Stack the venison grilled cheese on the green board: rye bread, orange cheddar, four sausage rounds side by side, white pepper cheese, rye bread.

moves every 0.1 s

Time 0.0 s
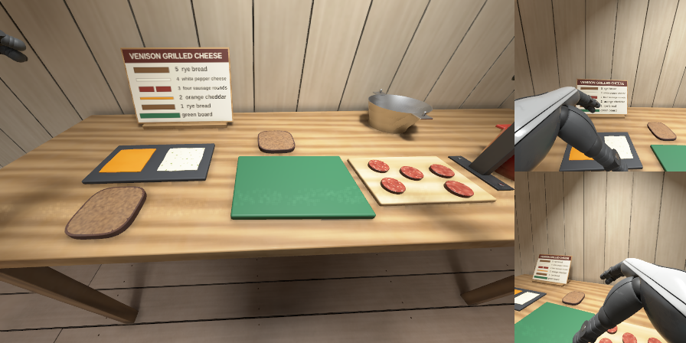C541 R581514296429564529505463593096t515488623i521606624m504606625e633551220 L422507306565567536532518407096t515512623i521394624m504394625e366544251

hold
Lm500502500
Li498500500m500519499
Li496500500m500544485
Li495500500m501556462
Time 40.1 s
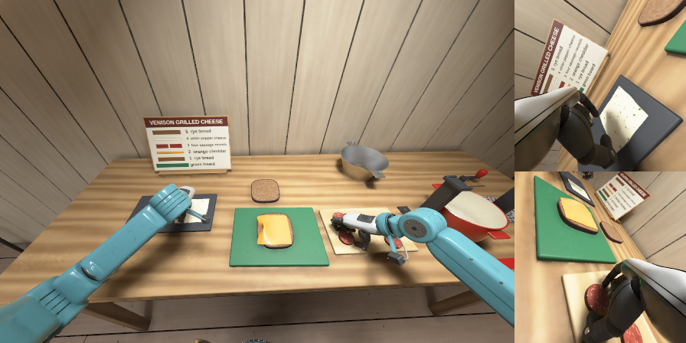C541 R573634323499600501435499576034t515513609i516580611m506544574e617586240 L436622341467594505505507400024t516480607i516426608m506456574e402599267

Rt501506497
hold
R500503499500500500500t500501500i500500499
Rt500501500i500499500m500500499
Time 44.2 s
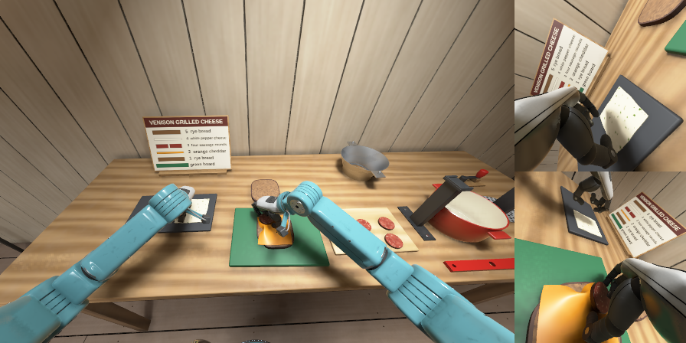C541 R507630336499600501428499569034t515513610i515581611m506544574e576595271 L436622341467594505505507400024t516480607i516426608m506456574e402599267

R502491500
R504482500
R509479501502500501500
R514482501504501501500
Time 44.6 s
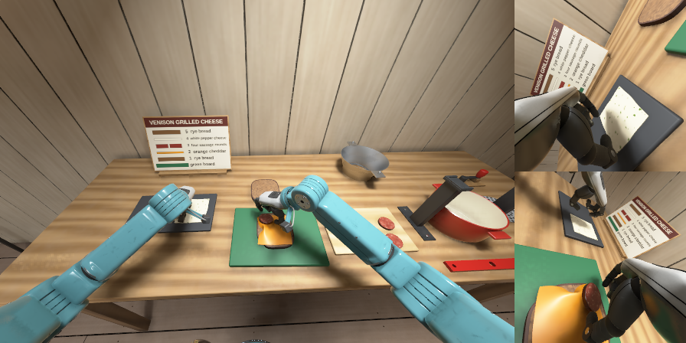C541 R509623336499600503428497569035t515513611i515581611m506544574e578593272 L436622341467594505505507400024t516480607i516426608m506456574e402599267

R521487500509502503500
R526492499513503504500
R534493500516504505500
R540493500517505505500
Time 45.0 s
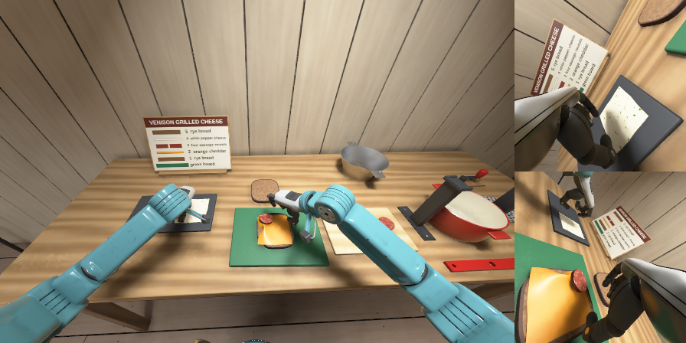C541 R521619337493597522432479570035t515513611i515581611m506544574e589595264 L436622341467594505505507400024t516480607i516426608m506456574e402599267

R546494501513505503500
R550496502508505501500
R554498504504506499500
R555501504501507498500
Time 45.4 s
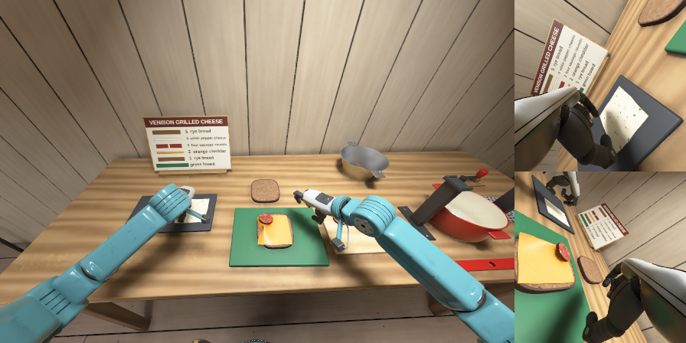C541 R539617338494594533437471572035t515513611i515581611m506544574e603594252 L436622341467594505505507400024t516480607i516426608m506456574e402599267

R553503505495506498500
R550505506489505498500
R547506507484505499500 L500500500
R544507506482505499500
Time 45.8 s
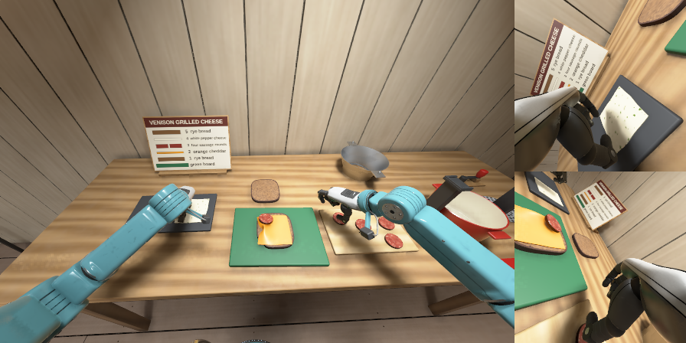C541 R561619340498598520443483580035t515513611i515581611m506544574e612586250 L436622341467594505505507400024t516480607i516426608m506456574e402599267

R538506505483504499500
R531506504486503500500
R518504503492502500500
hold
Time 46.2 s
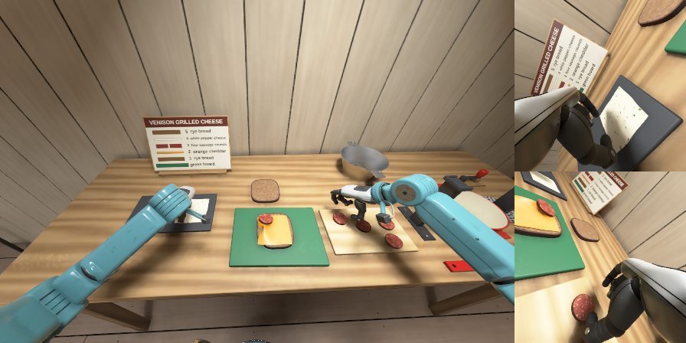C541 R574622341499600501447499585035t515513611i515581611m506544574e613581254 L436622341467594505505507400024t516480607i516426608m506456574e402599267

hold
hold
R500512500
R501523500
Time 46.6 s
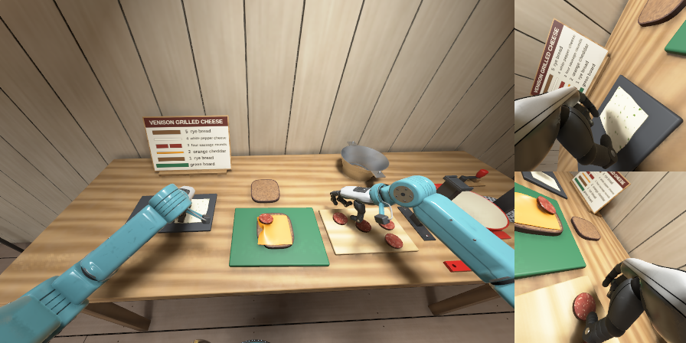C541 R574625341499600501447499585035t515513611i515581611m506544574e613582255 L436622341467594505505507400024t516480607i516426608m506456574e402599267

R501527499
R501523500
R500520500
R500517500
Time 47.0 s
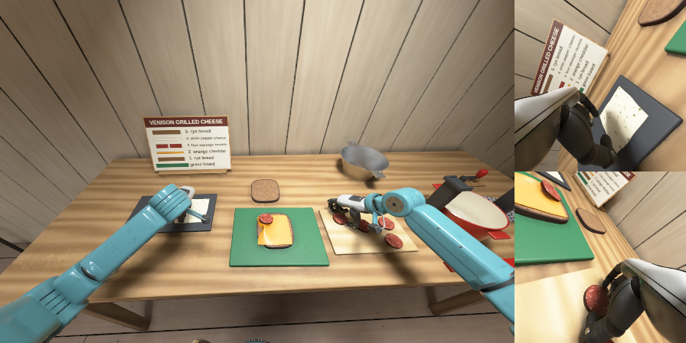C541 R574633341499600501447499585035t515513611i515581611m506544574e611585253 L436622341467594505505507400024t516480607i516426608m506456574e402599267

R500510500
hold
Rt500500501
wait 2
Rt501505497i501495497
hold
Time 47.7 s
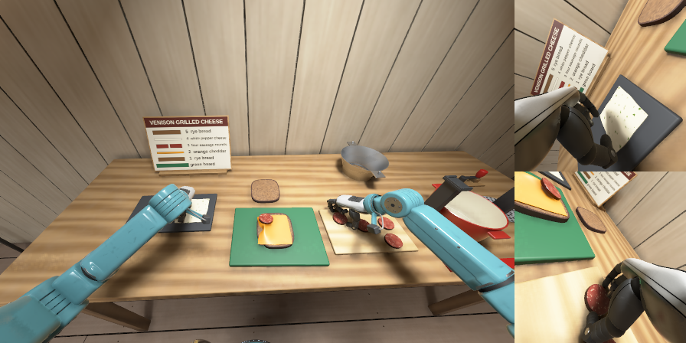C541 R574634342500600501447499585034t515513609i515580610m506544574e611585254 L436622341467594505505507400024t516480607i516426608m506456574e402599267

Rt501505497
R500504499t500501500i500500499
Rt500501500i500499500m500500499
hold
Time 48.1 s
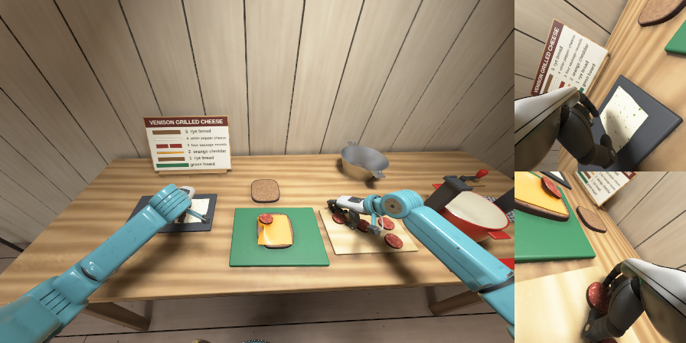C541 R574635341499600501447499585028t516518606i516578607m506544574e611586253 L436622341467594505505507400024t516480607i516426608m506456574e402599267

R500499499
R500492499m500500499
R500485500
R500480500
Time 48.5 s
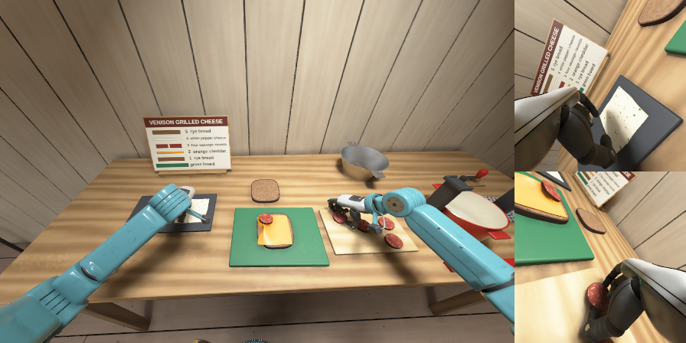C541 R574633341500600501447499585028t516518607i516577608m506544573e611585253 L436622341467594505505507400024t516480607i516426608m506456574e402599267

R500480500
R500481500
R500486500
hold
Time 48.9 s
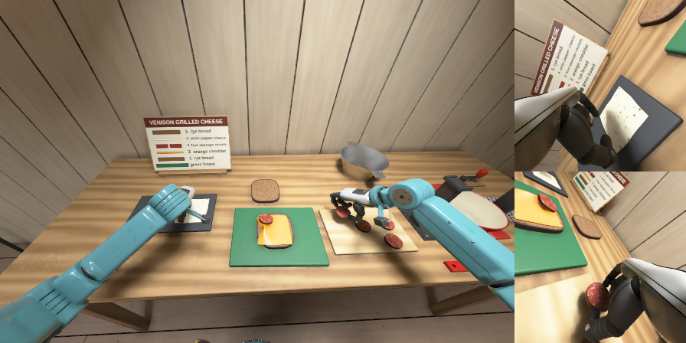C541 R574625341500600501447499585028t516518607i516577608m506544573e613582254 L436622341467594505505507400024t516480607i516426608m506456574e402599267

hold
R501500501
hold
R500500500
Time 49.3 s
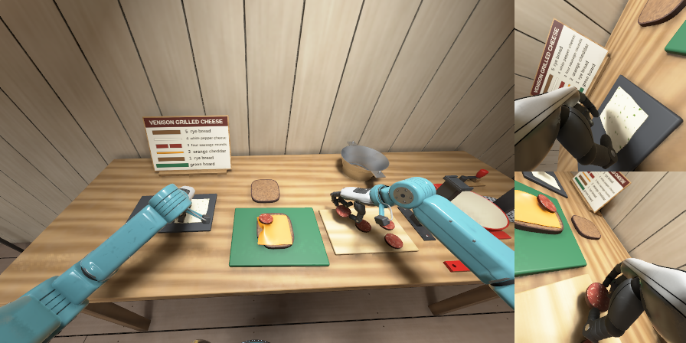C541 R574624341499600501447499585028t516518607i516577608m506544573e613582254 L436622341467594505505507400024t516480607i516426608m506456574e402599267

R498500499
R492498497500499500500
R483495495500498500500
R470492492500497500500
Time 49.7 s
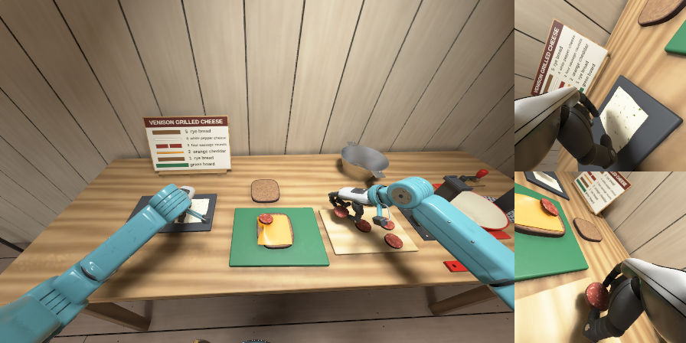C541 R571623340499600501446499584028t516518607i516577608m506544573e612582254 L436622341467594505505507400024t516480607i516426608m506456574e402599267

R461490489500496500500
R453489487500495500500
R449490485499495500500
R446493485499494500500
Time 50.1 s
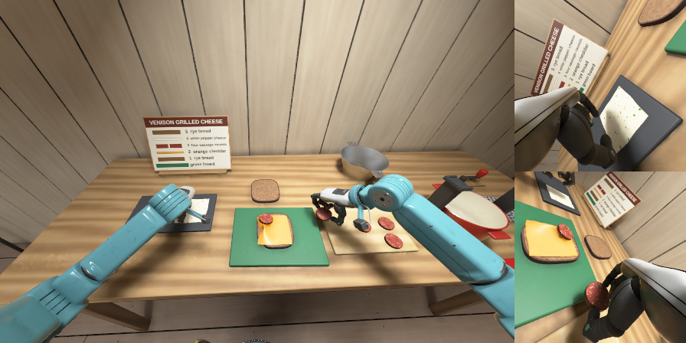C541 R552619335500600501440499580028t516518607i516577608m506544573e608585258 L436622341467594505505507400024t516480607i516426608m506456574e402599267

R446495485500494500500
R446498485500494501500
R446500485500494501500
R447504485500494500500
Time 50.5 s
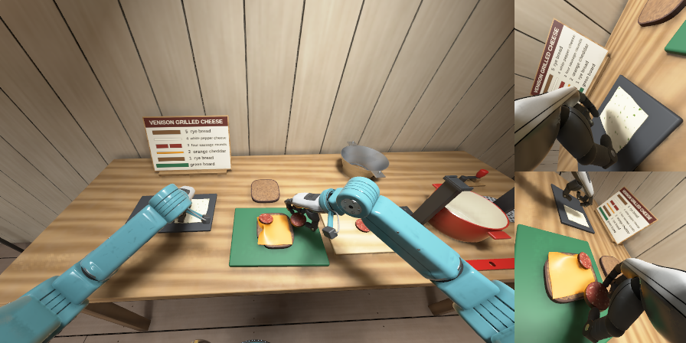C541 R530618328499600501434499575028t516518607i516577608m506544573e598590264 L436622341467594505505507400024t516480607i516426608m506456574e402599267

R449506485500494500500
R456508487500495500500
R465510490500496500500
R476514493500497500500
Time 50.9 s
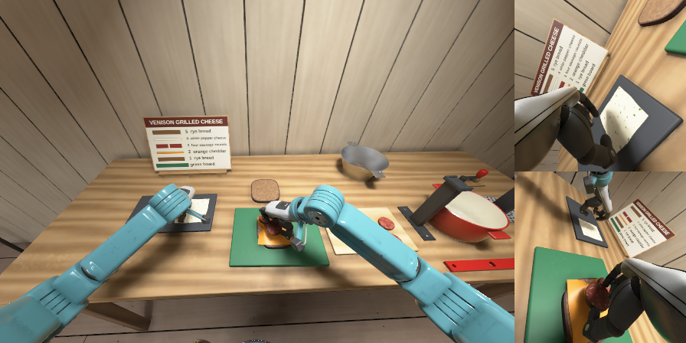C541 R512621323500600501428499570028t516518607i516577608m506544573e587594267 L436622341467594505505507400024t516480607i516426608m506456574e402599267

R484518495
R492520498
R497518499e500504496
R500511499t500500501i500500501
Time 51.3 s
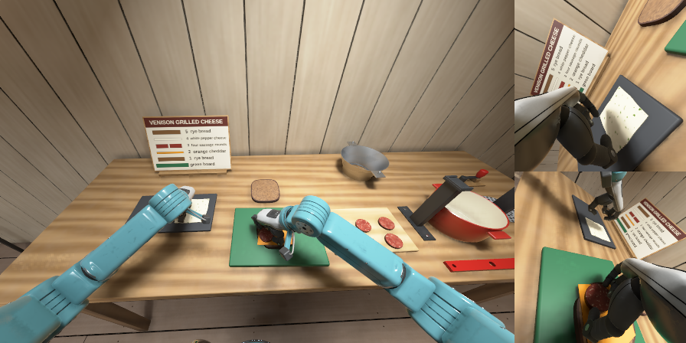C541 R507628322500600500428500569028t516518607i516577608m506544573e584596266 L436622341467594505505507400024t516480607i516426608m506456574e402599267

Rt500497502i500502502m500500501
R500500500t499496503i499503503m500500502
Rt499496503i499503503
hold
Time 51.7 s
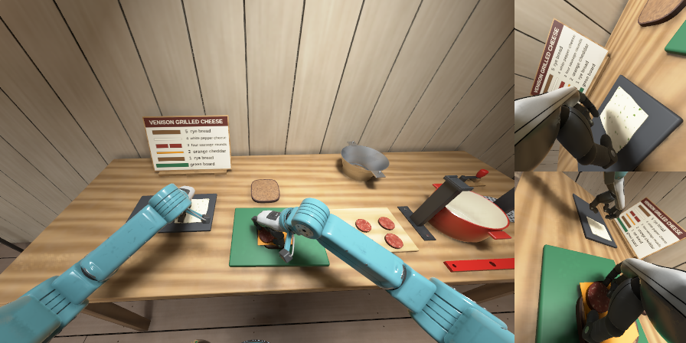C541 R507630322500600501428499569032t516514609i515580610m506544574e584596266 L436622341467594505505507400024t516480607i516426608m506456574e402599267

hold
hold
R501491500
R504482501
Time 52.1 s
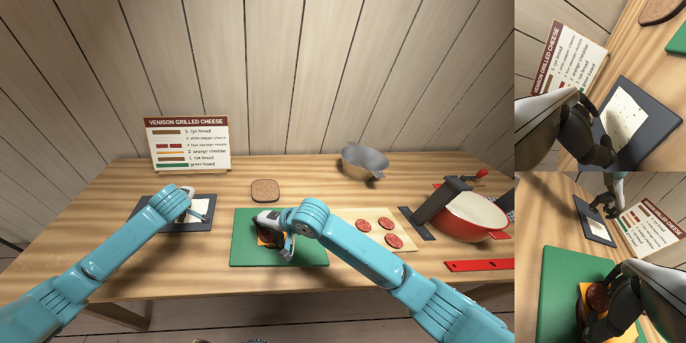C541 R507628322500600501428499569035t515513610i515581612m506544574e584596266 L436622341467594505505507400024t516480607i516426608m506456574e402599267

R509479502501501501500
R515483502503501501500
R521487502507503502500
R528490502511504503500
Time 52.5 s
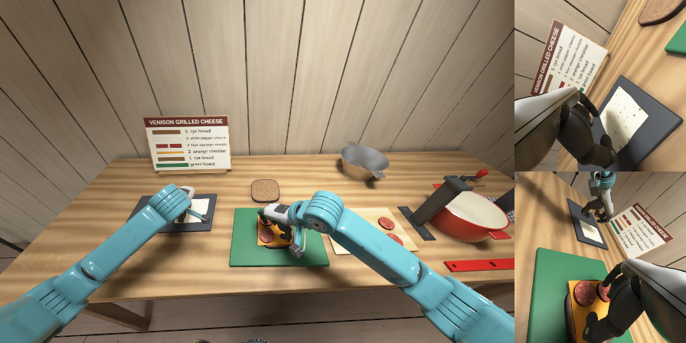C541 R513621323498600506429495570035t515513611i515581612m506544574e590594265 L436622341467594505505507400024t516480607i516426608m506456574e402599267

R538491502514505505500
R548491504516506505500
R553492505514507504500
R555494506510507502500
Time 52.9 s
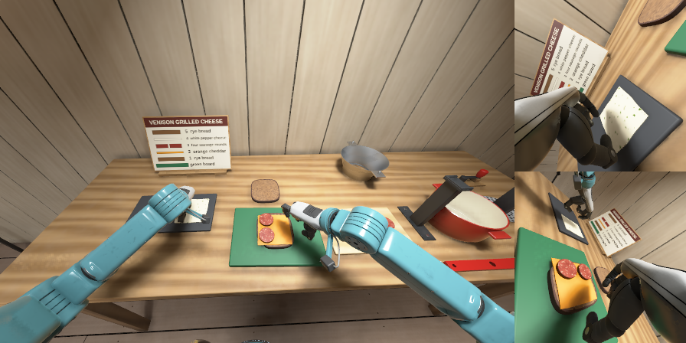C541 R531617325493596526436475573035t515513611i515581612m506544574e605593251 L436622341467594505505507400024t516480607i516426608m506456574e402599267

R555497507506508499500
R555499508502508498500
R555501508500508497500
R555502508499509497500
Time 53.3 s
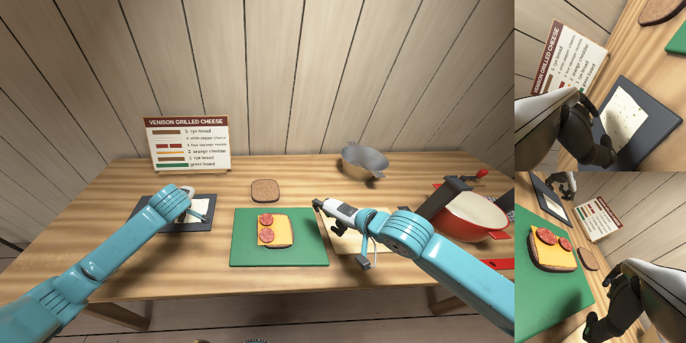C541 R554616328498595532444472578035t515513611i515581612m506544574e617585241 L436622341467594505505507400024t516480607i516426608m506456574e402599267

R555505509494508499500
R555507510487507501500
R555508511484507501500
R552509511483507501500
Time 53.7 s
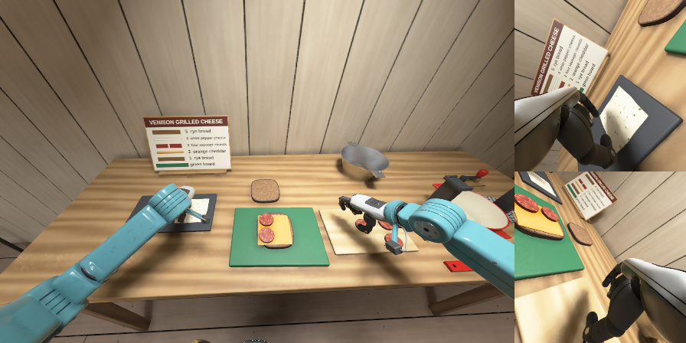C541 R577619332501598517453485587035t515513611i515581612m506544575e623575240 L436622341467594505505507400024t516480607i516426608m506456574e402599267

R543508508485505502500
R532506506489504502500
R518503503494502500500
R506501501
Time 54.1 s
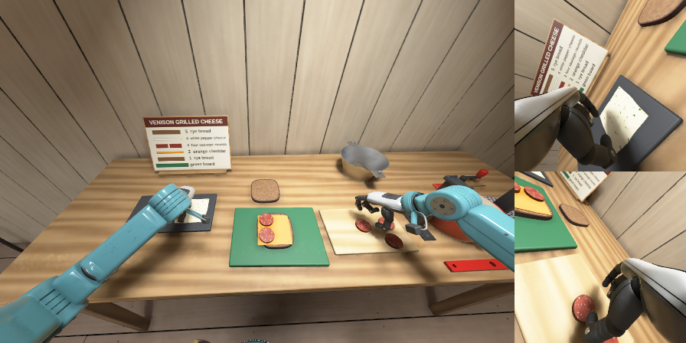C541 R591621334499600501459499591035t515513611i515581612m506544575e624573243 L436622341467594505505507400024t516480607i516426608m506456574e402599267

hold
hold
hold
R500512500
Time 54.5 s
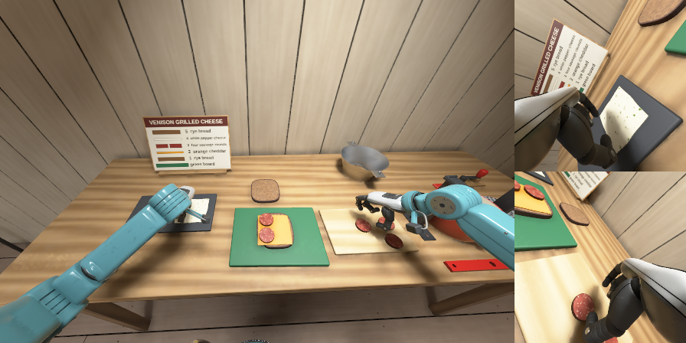C541 R592621334500600501458499591035t515513611i515581612m506544574e624573244 L436622341467594505505507400024t516480607i516426608m506456574e402599267

R501524500
R501527500
R501522500
R500519500
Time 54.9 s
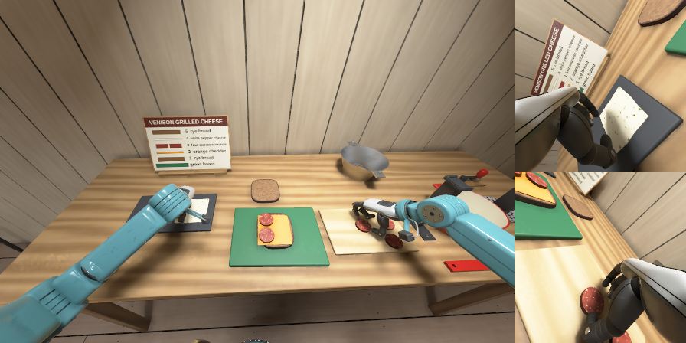C541 R592630334500600501458499591035t515513611i515581612m506544575e622576243 L436622341467594505505507400024t516480607i516426608m506456574e402599267

R500516500
R500510500
R500507499
hold
Ri501500500
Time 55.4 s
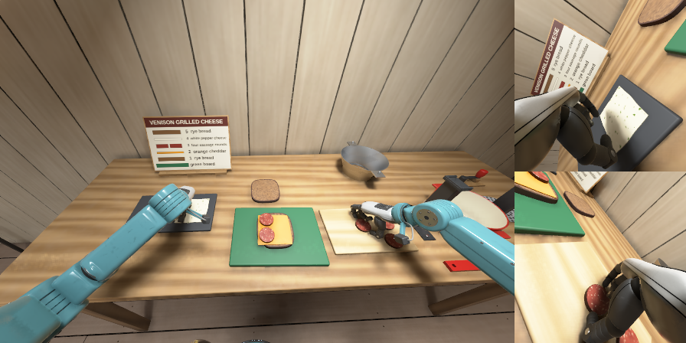C541 R592634334500600501459499591035t515513610i515581611m506544575e621578244 L436622341467594505505507400024t516480607i516426608m506456574e402599267

hold
Rt501505496i501495496
Rt501505497
Rt501505497
Rt500501500i500500499m500500499
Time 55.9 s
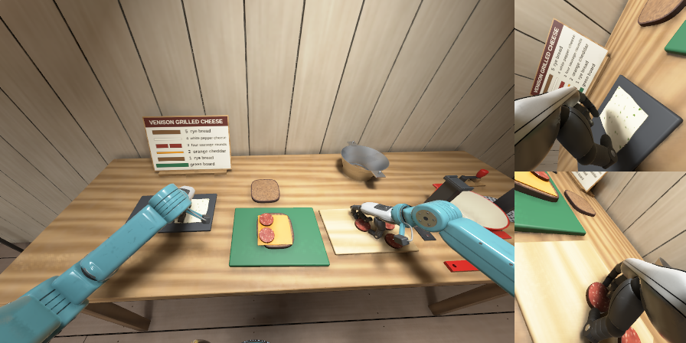C541 R592635334500600501458499591028t516517607i516577607m506544575e621578244 L436622341467594505505507400024t516480607i516426608m506456574e402599267

Rt500501500i500499500
Rm500500498
R500499500
R500492500
R500484500
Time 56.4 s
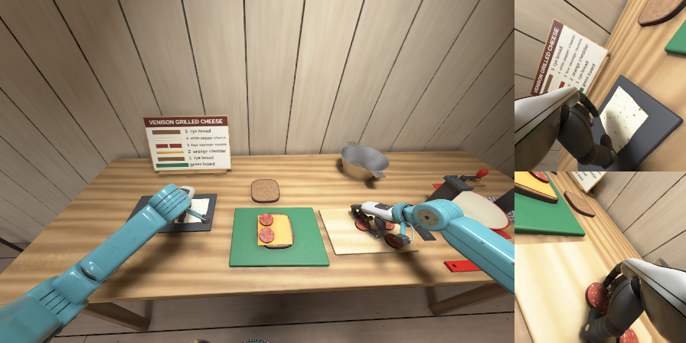C541 R592633334500600501458499591028t516517607i516577608m506544573e621577243 L436622341467594505505507400024t516480607i516426608m506456574e402599267

R500480500
R500480500
R500481500
R500486500
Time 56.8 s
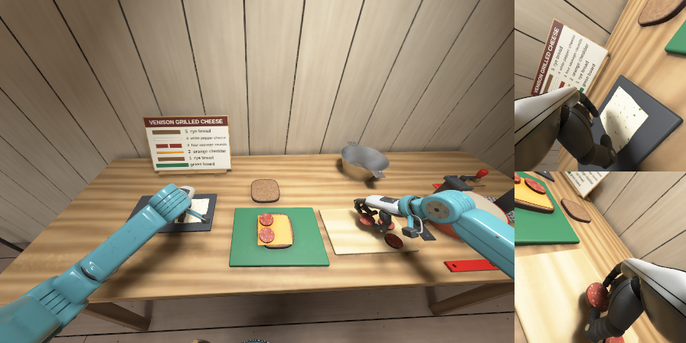C541 R592625334500600501458499591028t516517607i516577608m506544573e623574243 L436622341467594505505507400024t516480607i516426608m506456574e402599267

R500493500
hold
hold
R492498500500499500500
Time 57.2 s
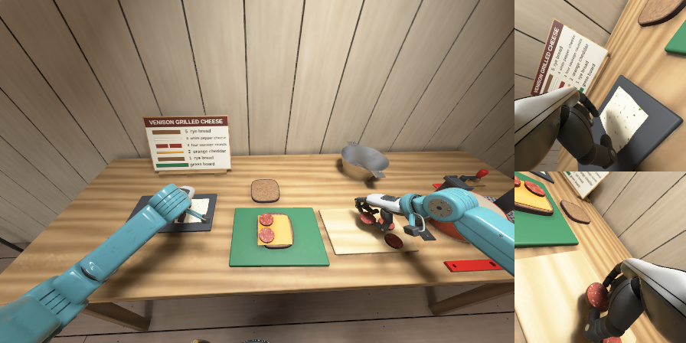C541 R592624334500600501458499591028t516517607i516577608m506544573e623574243 L436622341467594505505507400024t516480607i516426608m506456574e402599267

R481495500500497500500
R468492501500496500500
R459490502500494500500e492503515
R451489502500493500500
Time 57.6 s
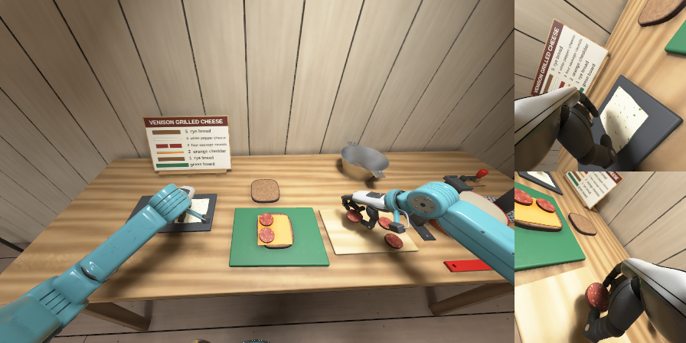C541 R580621334500600501453499588028t516517607i516577608m506544573e621575247 L436622341467594505505507400024t516480607i516426608m506456574e402599267

R446490502500492500500
R444493502500491501500
R443495502500490501500
R443498502500490500500
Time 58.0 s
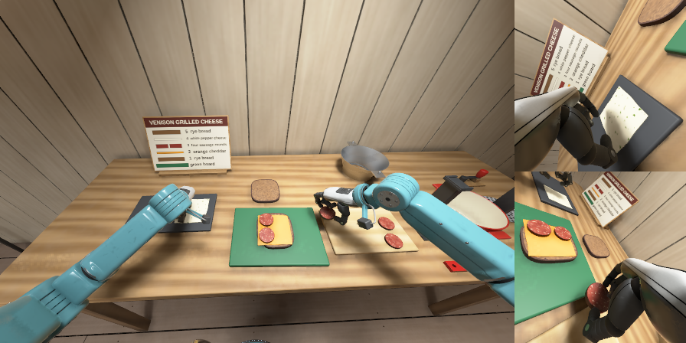C541 R554618335499600501441499581028t516517607i516577608m506544573e613579257 L436622341467594505505507400024t516480607i516426608m506456574e402599267

R443500502500491500500
R444504502500491500500
R447506502500492500500
R454508502500492500500
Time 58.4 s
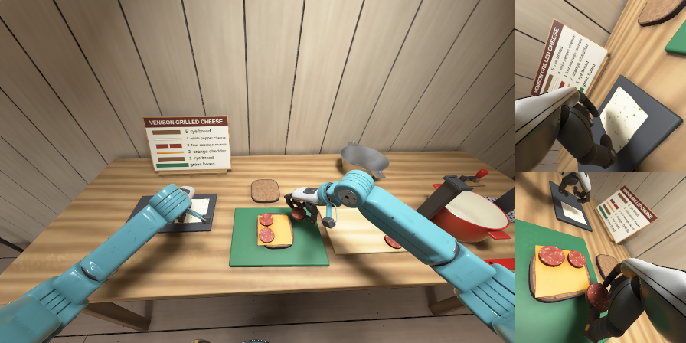C541 R531620336500600500431500573028t516518607i516577608m506544573e600584268 L436622341467594505505507400024t516480607i516426608m506456574e402599267

R463509502500493500500
R474514501
R484519500
R492520500500500501500
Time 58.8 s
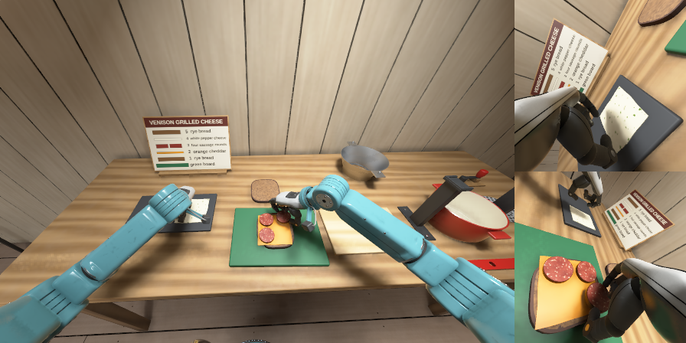C541 R521626336500600500428500569028t516518607i516577608m506544573e592587271 L436622341467594505505507400024t516480607i516426608m506456574e402599267

R497517500
R499511500t500499501i500500501
Rt500497502i500502502m500500501
Rt499496503i499503503m500500502
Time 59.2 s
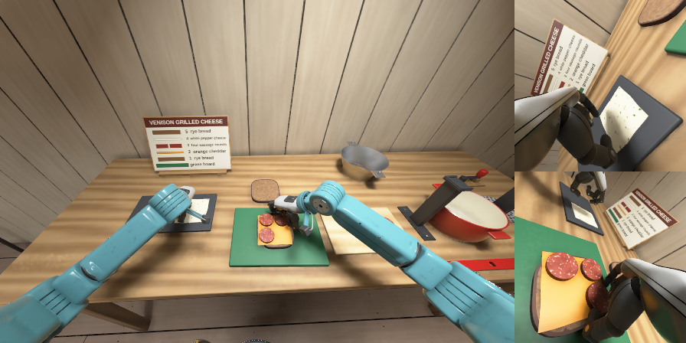C541 R521630336499600500428499569031t516516608i516579609m506544573e590589270 L436622341467594505505507400024t516480607i516426608m506456574e402599267

R501500500t499496503i499503503
hold
hold
hold
R501491500
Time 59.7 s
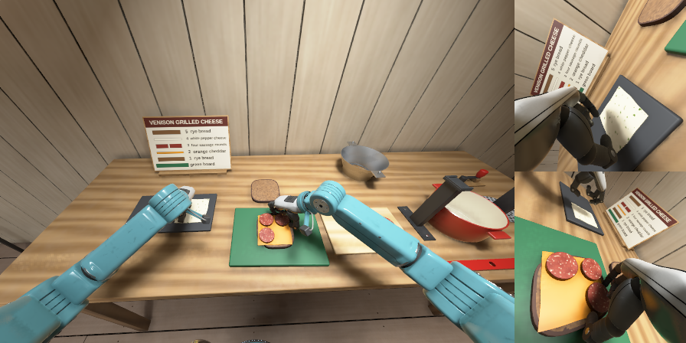C541 R521630336499600500428499569035t515513610i515581612m506544574e591589270 L436622341467594505505507400024t516480607i516426608m506456574e402599267

R503483500
R508480500501500500500
R514483499501500500500
R519487499506501501500
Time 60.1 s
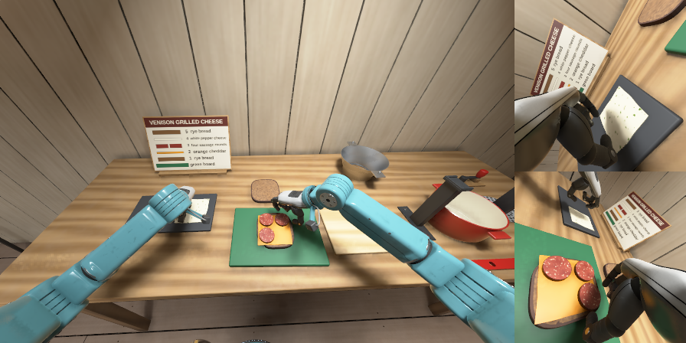C541 R523623336499600501428499569035t515513611i515581612m506544574e594586270 L436622341467594505505507400024t516480607i516426608m506456574e402599267

R525491499511502501500
R535492497514503502500
R545491497516504502500e539494464
R551492497515504502500
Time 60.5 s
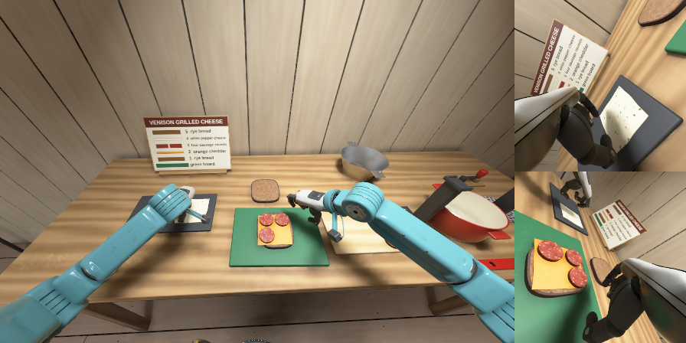C541 R536619336497598517430486570035t515513611i515581612m506544574e607585259 L436622341467594505505507400024t516480607i516426608m506456574e402599267

R552493498514504501500
R552495498508504499500
R553498499503505497500
R553499501500505497500
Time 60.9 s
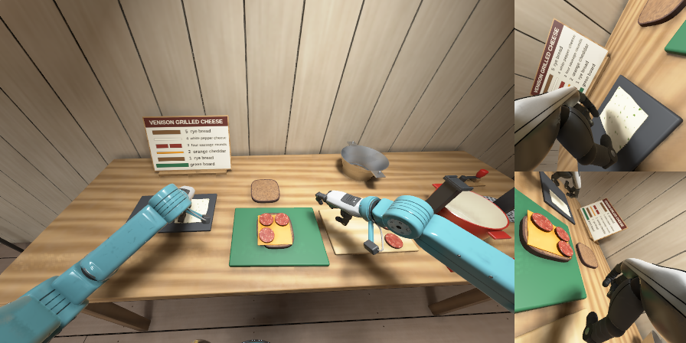C541 R560616336500594533435475572035t515513611i515581612m506544574e620579246 L436622341467594505505507400024t516480607i516426608m506456574e402599267

R553501500499505497500
R553502500498505497500
R553504500496505498500
R554505502491504501500
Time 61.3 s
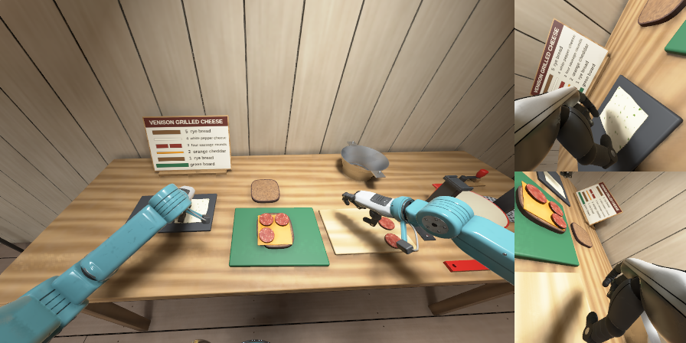C541 R583617336505595530440479577035t515513611i515581612m506544574e626570239 L436622341467594505505507400024t516480607i516426608m506456574e402599267

R554507503487504503500
R553507503485504504500
R550508502484504504500
R541507502487503503500
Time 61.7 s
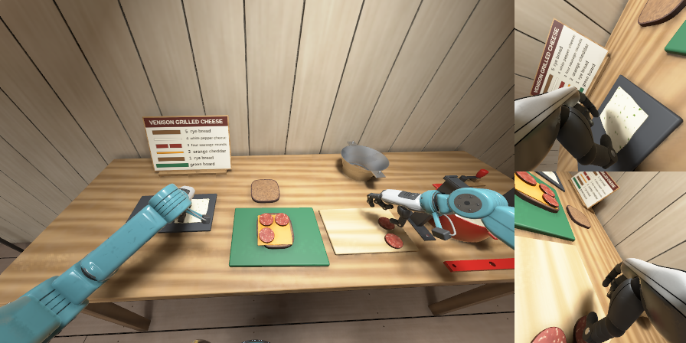C541 R602619336502599513444491583035t515513611i515581612m506544574e627567242 L436622341467594505505507400024t516480607i516426608m506456574e402599267

R530506501490502502500
R517503501
hold
R500500500
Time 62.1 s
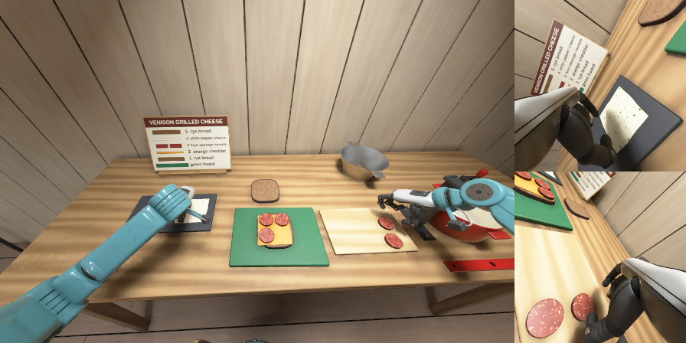C541 R613622336500600501446499584035t515513611i515581612m506544574e625567246 L436622341467594505505507400024t516480607i516426608m506456574e402599267

R499500500500500500500
hold
hold
R501512500
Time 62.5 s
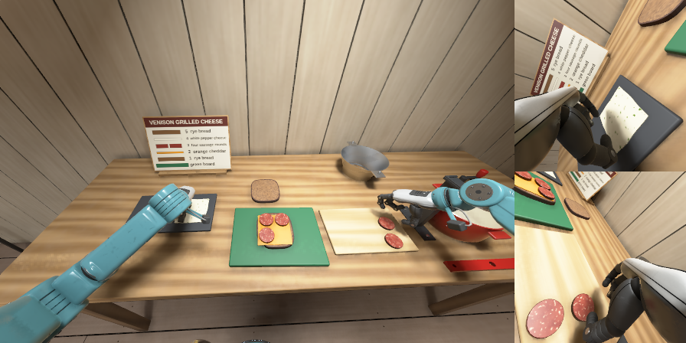C541 R613622336499600501446499584035t515513611i515581612m506544574e625567246 L436622341467594505505507400024t516480607i516426608m506456574e402599267

R501523499
R500527499
R501523500
R500519500
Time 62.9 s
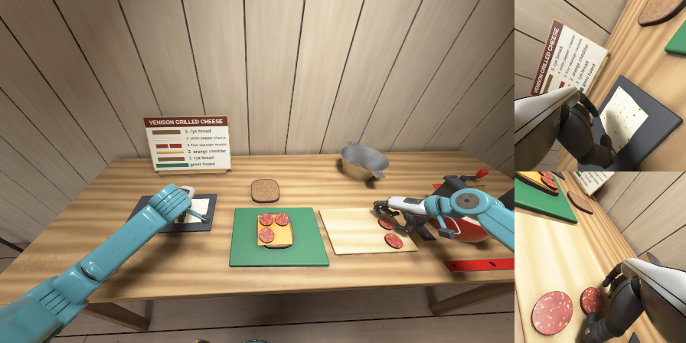C541 R613631336499600501446499584035t515513611i515581612m506544574e623571247 L436622341467594505505507400024t516480607i516426608m506456574e402599267

R500516500
R500510500
hold
hold
Rt501503497i501497496
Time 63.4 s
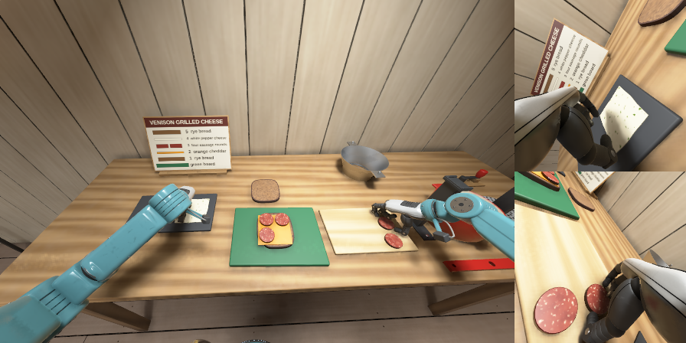C541 R613634337500600501447499585035t515512610i515581611m506544574e622573248 L436622341467594505505507400024t516480607i516426608m506456574e402599267

Rt501505497i501495497
Rt501506497i501495497
Rt500501500i500499500
Rt500501500i500499500m500500499
